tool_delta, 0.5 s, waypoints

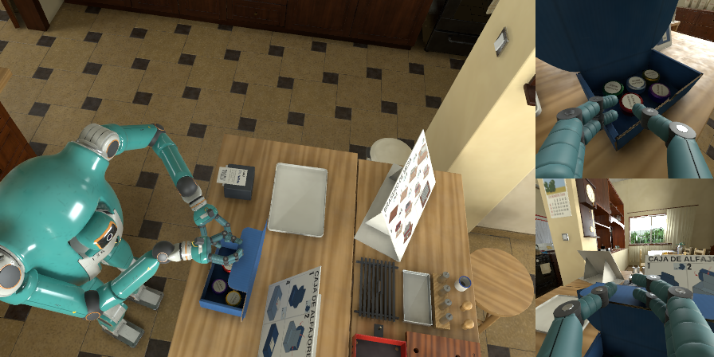R -31 1319 573, 100 -2 8, 8 -2 -100, 20, tips 0 -19 145, 12 18 146, -12 18 147. L -92 1481 665, 55 50 -66, -77 0 -64, 19, tips 0 19 145, 12 -18 147, -12 -17 146. Base. Camera 2356, 4 84 53, 100 -5 0

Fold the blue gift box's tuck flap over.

R476500499500500501499t500500500i500500500m500500499 L500500500500500500501t500500500i500500500m500497501 B499500500
